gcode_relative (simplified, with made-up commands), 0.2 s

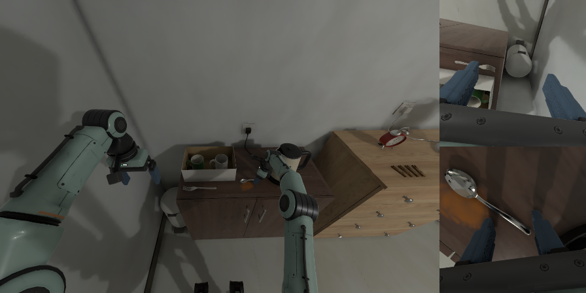R 547 -247 19, 10 16 -98, 84 -54 0, 54. L 327 251 358, 0 0 -100, 0 100 0, 94. Camera 38 -2 777, 73 -2 -69, -3 -100 0

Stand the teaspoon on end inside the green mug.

T1 G91 G1 X-0.1 Y0.2 Z-2.6
